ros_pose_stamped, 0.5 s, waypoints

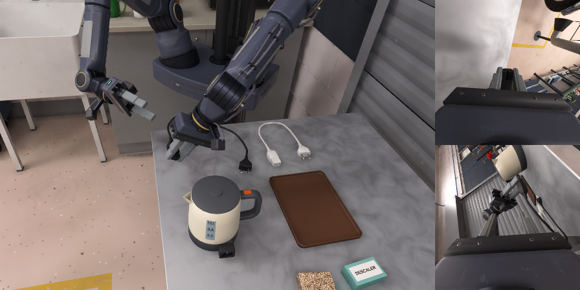R 542 63 147, 14 99 -1, -42 5 -91, 49. L 594 186 82, 27 -46 -85, 63 -58 51, 22. Camera 1094 533 648, -69 -32 -66, -46 89 5
right_pose: {position: {x: 0.5423, y: 0.0631, z: 0.1468}, orientation: {x: -0.681, y: 0.201, z: 0.105, w: 0.696}}
right_gripper: {position: 0.0486}
left_pose: {position: {x: 0.5936, y: 0.1860, z: 0.0820}, orientation: {x: 0.888, y: 0.368, z: 0.038, w: 0.272}}
left_gripper: {position: 0.0222}

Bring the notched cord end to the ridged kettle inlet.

right_pose: {position: {x: 0.5435, y: 0.0750, z: 0.1413}, orientation: {x: -0.681, y: 0.201, z: 0.105, w: 0.696}}
left_pose: {position: {x: 0.5788, y: 0.1772, z: 0.1076}, orientation: {x: 0.782, y: 0.369, z: 0.064, w: 0.498}}
left_gripper: {position: 0.0000}
